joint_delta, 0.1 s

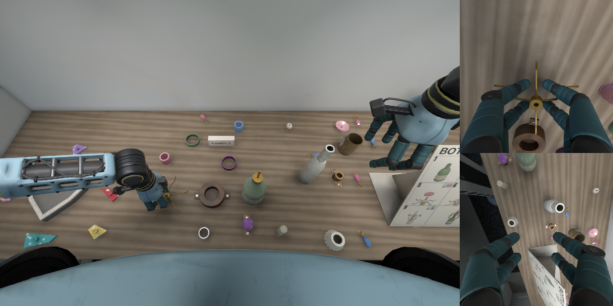R joints 78 90 -65 135 99 -99 55, 329 -319 330, 0 0 -100, 98 -17 0, 50, tips 19 -33 131, 19 33 131, -19 33 131, -19 -33 131. L joints 65 64 -108 124 56 -65 -98, 313 228 54, 0 0 -100, 98 22 0, 17, tips 18 17 131, 19 -17 131, -19 -18 132, -19 18 132. Torso joints 782. Base. Head 0 60. Camera 119 0 685, 50 0 -87, 0 -100 0

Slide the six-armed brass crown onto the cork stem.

R500500500500500500500501t500500500i500500500m500500500r500500500 L504493505508504489509499t500500500i500500500m500504498r500496499 B500500500 E500500
